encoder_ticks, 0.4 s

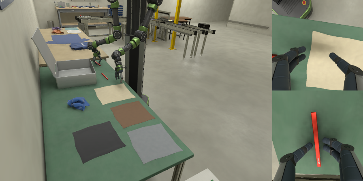R joints 73 -13 85 -21 -106 -32, 105 -429 17, 0 -1 -100, 76 -65 0, 26, tips 0 -22 145, 12 21 147, -12 21 147. L joints -32 22 51 -42 -68 -91, 552 6 68, 0 0 -100, 73 68 0, 63, tips 0 41 145, 12 -39 146, -12 -40 147. Torso joints 816. Base. Camera 1940 466 817, -84 -18 -51, -23 97 4
2879,1897,3014,1810,847,1689,26,0,-22,145,12,21,147,-12,21,147,1684,2303,2628,1571,1276,1018,63,0,41,145,12,-39,146,-12,-40,147,816,0,0,2048

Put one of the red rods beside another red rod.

2879,1898,3013,1810,847,1689,11,0,-15,145,12,13,147,-12,12,147,1684,2303,2628,1571,1276,1018,63,0,41,145,12,-39,146,-12,-39,147,816,0,0,2048
